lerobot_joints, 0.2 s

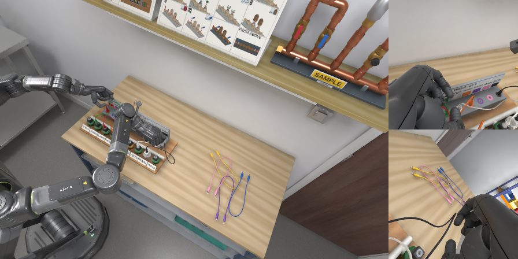R joints 89 33 -83 74 39 -111 91, 592 -337 1053, -6 -25 -97, 43 -88 20, 14, tips 17 26 106, 17 67 108, 6 44 74, -10 40 66, -21 39 60. L joints 79 26 -66 95 55 -61 87, 567 -38 1118, 4 -68 -73, -100 -8 1, 8, tips 18 -30 106, 18 -63 107, 7 -44 74, -10 -40 66, -21 -39 60. Torso joints 331. Base. Camera 209 -766 2035, 49 28 -83, 63 -77 10
{"right_j1.pos": 88.5, "right_j2.pos": 33.1, "right_j3.pos": -83.3, "right_j4.pos": 74.0, "right_j5.pos": 38.8, "right_j6.pos": -111.0, "right_j7.pos": 90.7, "right_grip.pos": 15, "right_thumb_x.pos": 17.0, "right_thumb_y.pos": 26.3, "right_thumb_z.pos": 106.3, "right_index_x.pos": 17.2, "right_index_y.pos": 67.1, "right_index_z.pos": 107.5, "right_middle_x.pos": 6.5, "right_middle_y.pos": 43.6, "right_middle_z.pos": 73.8, "right_ring_x.pos": -9.9, "right_ring_y.pos": 40.3, "right_ring_z.pos": 66.3, "right_little_x.pos": -21.0, "right_little_y.pos": 39.4, "right_little_z.pos": 59.6, "left_j1.pos": 79.1, "left_j2.pos": 25.8, "left_j3.pos": -66.3, "left_j4.pos": 95.0, "left_j5.pos": 55.3, "left_j6.pos": -61.0, "left_j7.pos": 87.3, "left_grip.pos": 8, "left_thumb_x.pos": 17.8, "left_thumb_y.pos": -30.4, "left_thumb_z.pos": 106.5, "left_index_x.pos": 17.7, "left_index_y.pos": -63.1, "left_index_z.pos": 107.5, "left_middle_x.pos": 6.5, "left_middle_y.pos": -43.7, "left_middle_z.pos": 74.4, "left_ring_x.pos": -10.1, "left_ring_y.pos": -40.1, "left_ring_z.pos": 66.2, "left_little_x.pos": -21.3, "left_little_y.pos": -39.1, "left_little_z.pos": 60.0, "t1.pos": 331.3, "forward.pos": 0.0, "left.pos": 0.0, "turn_left.pos": 0.0}

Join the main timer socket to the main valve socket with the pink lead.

{"right_j1.pos": 88.6, "right_j2.pos": 33.1, "right_j3.pos": -83.3, "right_j4.pos": 74.1, "right_j5.pos": 38.8, "right_j6.pos": -111.0, "right_j7.pos": 90.8, "right_grip.pos": 15, "right_thumb_x.pos": 17.2, "right_thumb_y.pos": 26.0, "right_thumb_z.pos": 106.6, "right_index_x.pos": 16.9, "right_index_y.pos": 67.2, "right_index_z.pos": 107.2, "right_middle_x.pos": 6.5, "right_middle_y.pos": 44.0, "right_middle_z.pos": 73.5, "right_ring_x.pos": -9.9, "right_ring_y.pos": 40.3, "right_ring_z.pos": 66.3, "right_little_x.pos": -20.7, "right_little_y.pos": 39.4, "right_little_z.pos": 59.7, "left_j1.pos": 79.1, "left_j2.pos": 25.8, "left_j3.pos": -66.3, "left_j4.pos": 95.0, "left_j5.pos": 55.2, "left_j6.pos": -61.0, "left_j7.pos": 87.4, "left_grip.pos": 9, "left_thumb_x.pos": 17.3, "left_thumb_y.pos": -30.4, "left_thumb_z.pos": 106.4, "left_index_x.pos": 17.4, "left_index_y.pos": -63.2, "left_index_z.pos": 107.5, "left_middle_x.pos": 6.5, "left_middle_y.pos": -43.7, "left_middle_z.pos": 74.5, "left_ring_x.pos": -10.2, "left_ring_y.pos": -40.0, "left_ring_z.pos": 65.8, "left_little_x.pos": -21.1, "left_little_y.pos": -39.3, "left_little_z.pos": 59.2, "t1.pos": 331.3, "forward.pos": 8.4, "left.pos": -48.7, "turn_left.pos": 0.0}
